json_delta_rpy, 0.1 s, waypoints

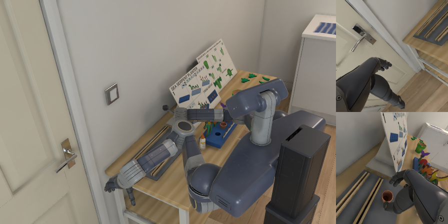R 641 -209 847, 33 9 -94, 25 -97 0, 53, tips 15 13 125, 24 81 125, 6 81 125, -10 40 66, -22 39 60. L 398 340 951, 0 0 -100, -100 0 0, 96, tips 15 12 123, 21 -106 124, 4 -106 125, -13 -107 122, -28 -104 102. Base. Camera -373 765 1891, 63 -55 -55, -69 -72 -5

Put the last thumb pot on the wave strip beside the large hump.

{"right": {"position": {"x": -0.1, "y": -0.3, "z": -4.5}, "rotation": {"roll": 0.1, "pitch": -0.2, "yaw": 0.5}, "grip": 0.54, "thumb": {"thumb_x": 0.1, "thumb_y": -0.1, "thumb_z": 0.0}, "index": {"index_x": 0.0, "index_y": -0.4, "index_z": 0.0}, "middle": {"middle_x": 0.0, "middle_y": 0.1, "middle_z": 0.0}, "ring": {"ring_x": 0.0, "ring_y": -0.1, "ring_z": 0.0}, "little": {"little_x": 0.2, "little_y": 0.0, "little_z": 0.0}}, "left": {"position": {"x": -0.2, "y": -0.1, "z": 0.0}, "rotation": {"roll": 0.0, "pitch": -0.1, "yaw": 0.0}}, "base": {"forward": 0.5, "left": 0.8, "turn_left": 0.0}}
